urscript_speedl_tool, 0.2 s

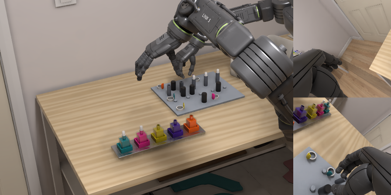R 115 881 1671, 0 100 -1, -91 -1 -42, 20, tips 13 23 104, 21 56 105, 5 55 105, -9 34 56, -18 33 50. L 8 581 1113, 0 100 0, 100 0 2, 81, tips 13 10 103, 18 -89 104, 3 -90 105, -11 -90 102, -24 -88 86. Base. Camera 993, -2 51 86, 100 4 0

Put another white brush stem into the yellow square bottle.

speedl(in_tool([-0.102, -0.146, 0.027, 0.00, 0.00, 0.00]), a=5) # right
rq_move(192) # right
set_thumb([0.000, 0.000, 0.000]) # right
set_index([0.000, 0.000, 0.000]) # right
set_middle([0.000, 0.000, 0.000]) # right
set_ring([0.000, 0.000, 0.000]) # right
set_little([0.000, 0.000, 0.000]) # right
speedl(in_tool([0.002, 0.001, 0.000, 0.00, 0.00, 0.00]), a=5) # left
rq_move(0) # left
set_thumb([0.000, 0.000, 0.000]) # left
set_index([0.000, 0.000, 0.000]) # left
set_middle([0.000, 0.000, 0.000]) # left
set_ring([0.000, 0.000, 0.000]) # left
set_little([0.000, 0.000, 0.000]) # left
set_base([0.000, 0.000, 0.00])
